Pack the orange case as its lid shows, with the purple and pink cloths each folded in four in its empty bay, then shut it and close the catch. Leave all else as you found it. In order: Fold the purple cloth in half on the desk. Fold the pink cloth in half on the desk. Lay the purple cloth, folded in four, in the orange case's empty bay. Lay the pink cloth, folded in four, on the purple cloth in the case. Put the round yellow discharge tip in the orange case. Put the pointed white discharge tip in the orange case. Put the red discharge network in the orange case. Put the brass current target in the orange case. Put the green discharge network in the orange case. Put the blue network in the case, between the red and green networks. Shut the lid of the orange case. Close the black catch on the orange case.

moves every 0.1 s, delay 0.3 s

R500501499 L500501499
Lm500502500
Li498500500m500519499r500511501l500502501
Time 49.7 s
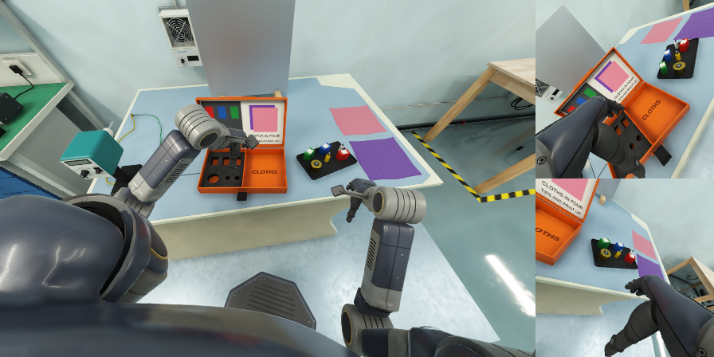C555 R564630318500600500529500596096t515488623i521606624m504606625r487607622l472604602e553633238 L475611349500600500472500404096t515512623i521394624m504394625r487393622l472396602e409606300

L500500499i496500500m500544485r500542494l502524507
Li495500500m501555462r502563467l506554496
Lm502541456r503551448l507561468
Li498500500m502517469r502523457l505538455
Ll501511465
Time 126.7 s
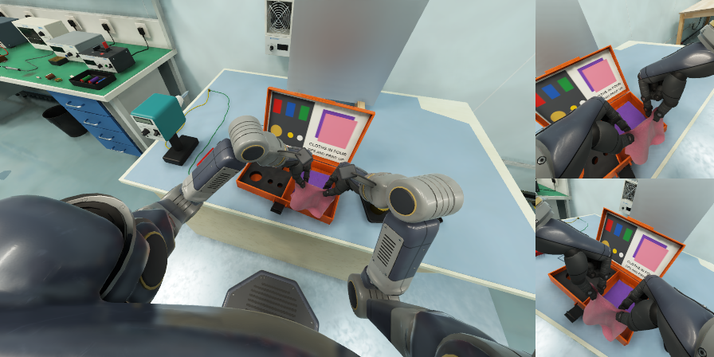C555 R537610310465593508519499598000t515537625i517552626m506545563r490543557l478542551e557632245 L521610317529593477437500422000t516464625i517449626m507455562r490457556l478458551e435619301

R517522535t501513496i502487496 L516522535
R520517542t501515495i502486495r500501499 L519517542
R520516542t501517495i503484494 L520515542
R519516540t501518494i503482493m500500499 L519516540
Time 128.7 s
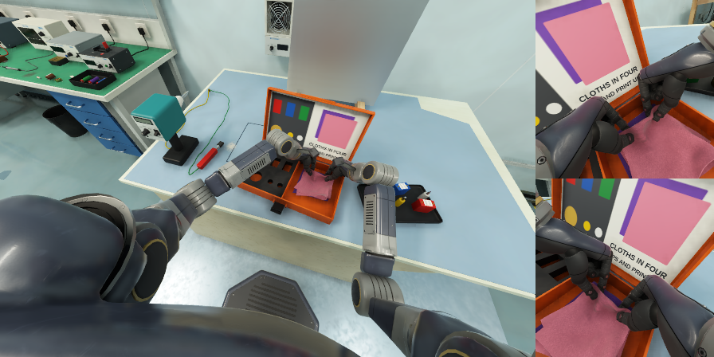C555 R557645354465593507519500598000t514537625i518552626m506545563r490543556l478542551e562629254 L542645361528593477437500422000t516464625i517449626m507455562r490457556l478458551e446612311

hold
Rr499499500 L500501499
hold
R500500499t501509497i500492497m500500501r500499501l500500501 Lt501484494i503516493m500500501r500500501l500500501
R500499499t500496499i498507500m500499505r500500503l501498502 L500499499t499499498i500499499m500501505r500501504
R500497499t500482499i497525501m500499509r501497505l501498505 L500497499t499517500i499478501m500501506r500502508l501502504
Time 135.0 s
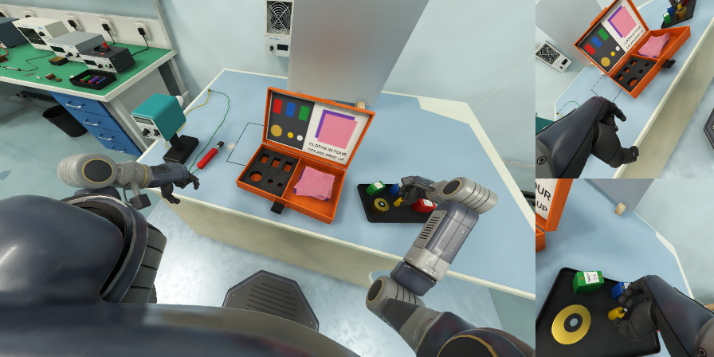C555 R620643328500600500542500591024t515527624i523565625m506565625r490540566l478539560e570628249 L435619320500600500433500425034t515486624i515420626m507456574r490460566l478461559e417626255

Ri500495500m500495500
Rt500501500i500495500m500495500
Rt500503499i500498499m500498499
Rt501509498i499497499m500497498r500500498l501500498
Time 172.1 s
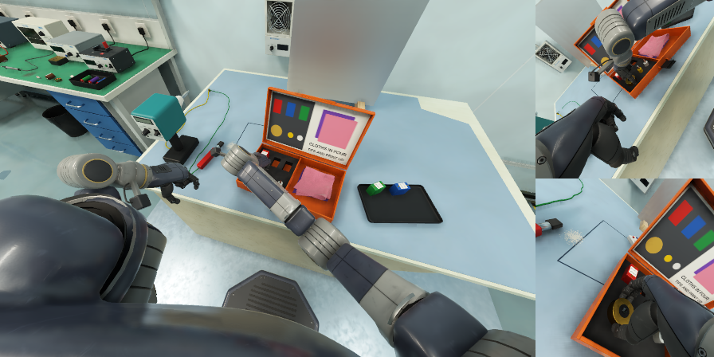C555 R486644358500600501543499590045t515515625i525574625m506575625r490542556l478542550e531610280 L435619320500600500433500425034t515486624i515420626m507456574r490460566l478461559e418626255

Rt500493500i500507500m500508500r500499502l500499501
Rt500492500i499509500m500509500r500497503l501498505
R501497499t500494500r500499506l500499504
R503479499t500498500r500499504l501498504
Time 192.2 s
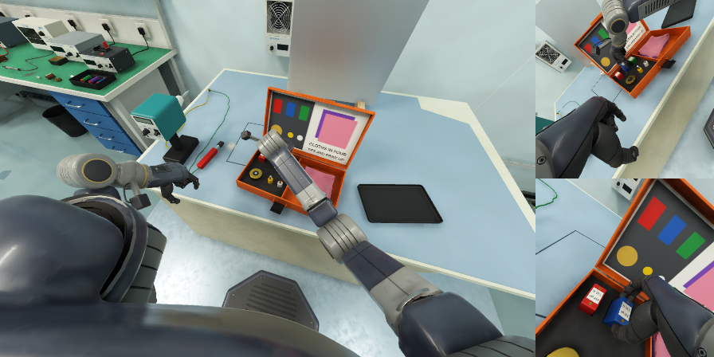C555 R507640376498600507543495590045t515516624i524576625m506576626r490542556l478542551e541608284 L435619320500600500433500425034t515486624i515420626m507456574r490460566l478461559e418626255

R499505501496500497500t501511499i499495500m500494498r500501500
R498510503493500495500t500504500i500498500m500498500r500501500
R498507502495500497500t500499500i500501500m500501500r500499500
Rt500498500i500502500m500502500r500499500
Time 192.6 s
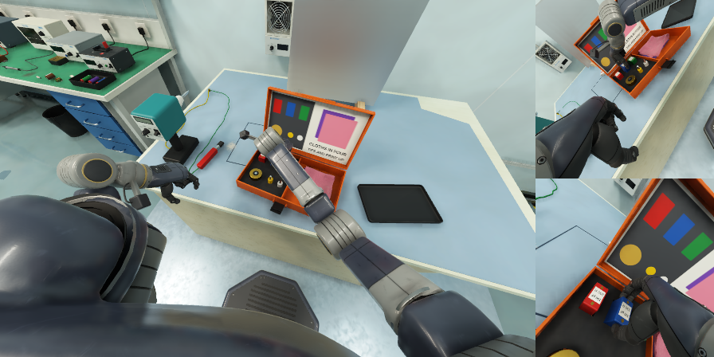C555 R507641376500600504543496590046t515516624i524576625m506576625r490542556l478542551e539606286 L435619320500600500433500425034t515486624i515420626m507456574r490460566l478461559e417626255

Rt500497500i500504500m500504500
R501496499t500496500i500504500m500504500
R501478499t500489500i500511500m500512500r500500503l500499504
R503459499t500490500i500512500m500512500r500499504l500499503
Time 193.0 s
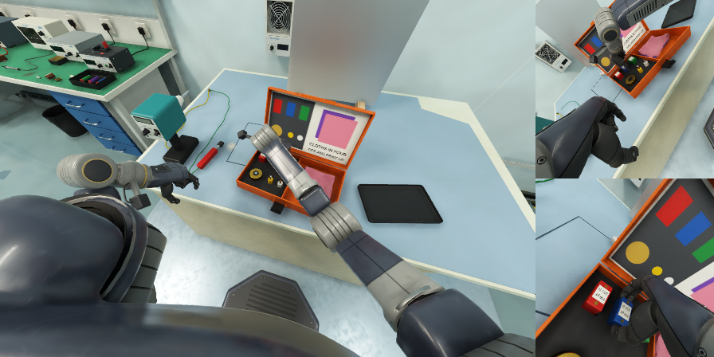C555 R506642376503600499543499590050t515513624i524578625m506578626r490542556l478542551e537603287 L435619320500600500433500425034t515486624i515420626m507456574r490460566l478461559e418626255

R510452498r500499507l501498506
R518454497501500500500l501499503
R524456496r500499504l500500503
R527457496501500500500r500500502l500500502
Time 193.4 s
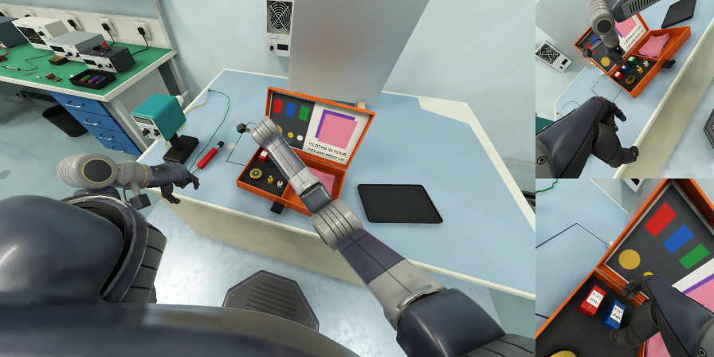C555 R508628376503600500543499590073t515503625i524591625m507591626r490541561l478540555e538601290 L435619320500600500433500425034t515486624i515420626m507456574r490460566l478461559e418626255

R527458495r500500502e516490508
R527459495501499500500
R527458496502499500500l501500501
R527458495
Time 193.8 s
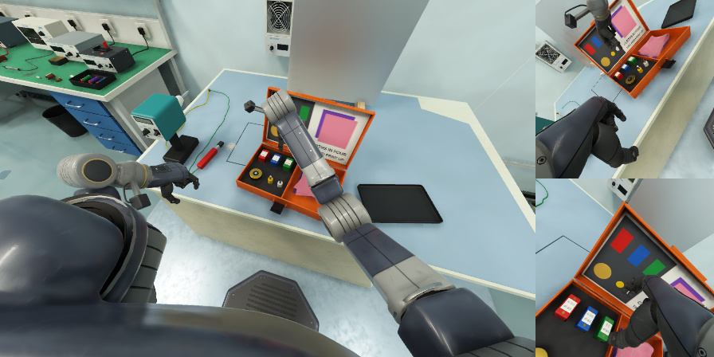C555 R518611375502600502543497590075t515502624i524592625m507592626r490540565l478540558e544597293 L435619320500600500433500425034t515486624i515420626m507456574r490460566l478461559e418626255

R528458495501500500500
R528458497502500500500
R530462502
R532468510501500500500
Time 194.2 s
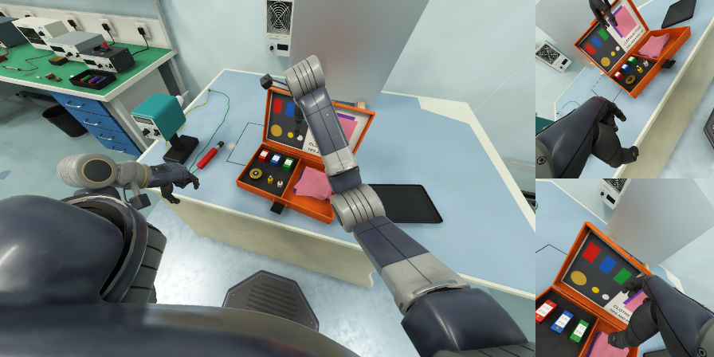C555 R530592373502600504542496591075t515502624i524592625m507592626r490541566l479539559e550591297 L435619320500600500433500425034t515486624i515420626m507456574r490460566l478461559e418626255

R531485522
R528502533501500500500
R524514539
R519518538
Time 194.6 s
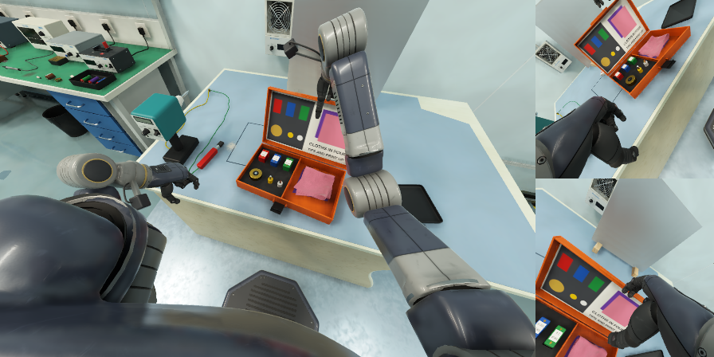C555 R543576376502600506542494590075t515502624i524592625m507592626r490541566l479539559e555582300 L435619320500600500433500425034t515486624i515420626m507456574r490460566l478461559e418626255

R511514523
R503506507
hold
hold
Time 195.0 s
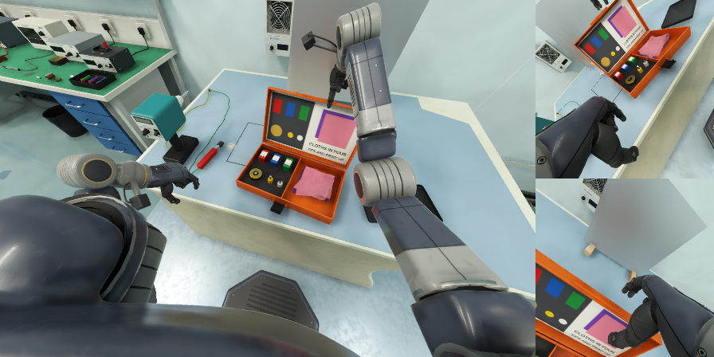C555 R553582393502600505542494591075t515502624i524592625m507592626r490541566l479539559e556575302 L435619320500600500433500425034t515486624i515420626m507456574r490460566l478461559e417626254

hold
hold
hold
R497514493
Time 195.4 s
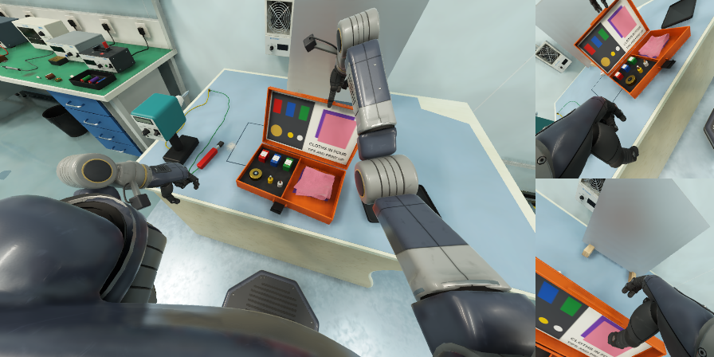C555 R553582393502600506542493590075t515502624i524592625m507592626r490541566l479539559e556576302 L435619320500600500433500425034t515486624i515420626m507456574r490460566l478461559e418626255

R494527487
R491526480501501499500
R488515474502501498500
R485504468503500498500
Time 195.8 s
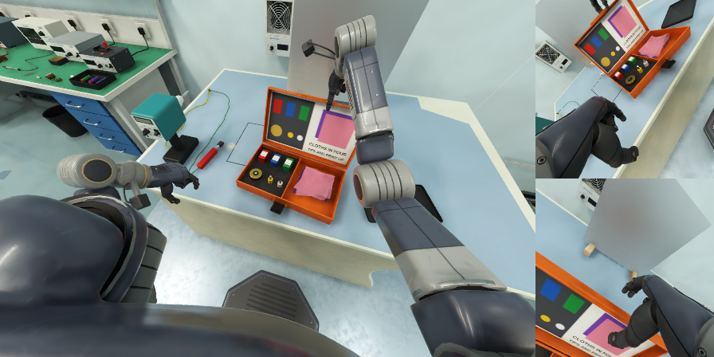C555 R551589389503600507542493590075t515502624i524592625m507592626r490541566l479539559e557582300 L435619320500600500433500425034t515486624i515420626m507456574r490460566l478461559e417626255

R483496463504499498500e502523488
R481495458505500498500
R480498455507500497500i499498501
R480503457510500495500
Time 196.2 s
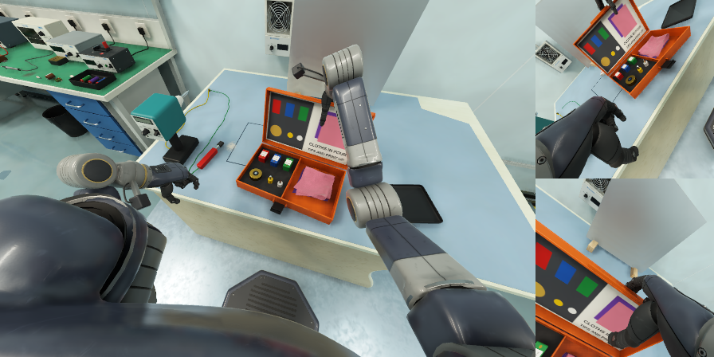C555 R544590375506599513542486590076t515502624i524593625m507592626r490541566l479539559e557595294 L435619320500600499433500425034t515486624i515420626m507456574r490460566l478461559e418626255

R482507460512500493500i499498500
R485510467514500493500
R488512474516500493500
R489517474517500492500
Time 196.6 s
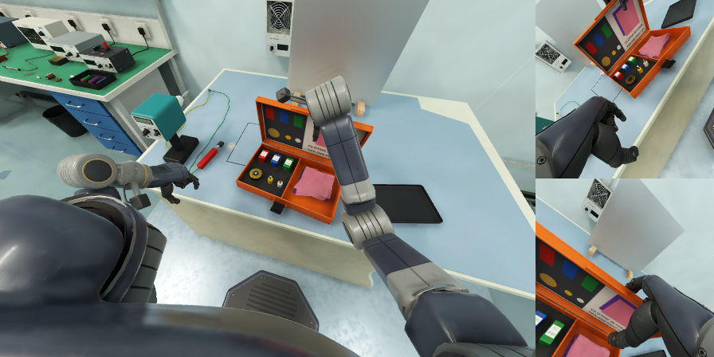C555 R537591360513596527541470586075t515502624i523592626m507592626r490541566l479539559e556608285 L435619320500600499433500425034t515486624i515420626m507456574r490460566l478461559e418626255

R487522471516500492500i501501500
R486529469515500493500
R486535468514500494500e504527444
R487539472511500495500
